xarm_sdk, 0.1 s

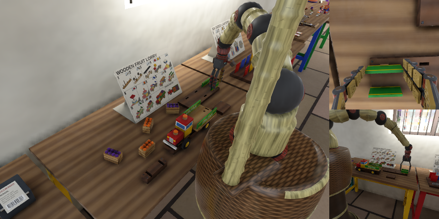R 655 -467 69, 1 0 -100, -28 96 -1, 87. Base. Camera -237 570 871, 64 -46 -62, -55 -83 4
arm.set_servo_cartesian([654.8, -467.4, 69.2, -179.7, 0.3, -163.7])
arm.set_gripper_position(558)
base.move(0.0, 0.0, 0.0)

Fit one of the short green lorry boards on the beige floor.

arm.set_servo_cartesian([651.9, -462.6, 100.7, -179.8, 0.3, -162.8])
arm.set_gripper_position(497)
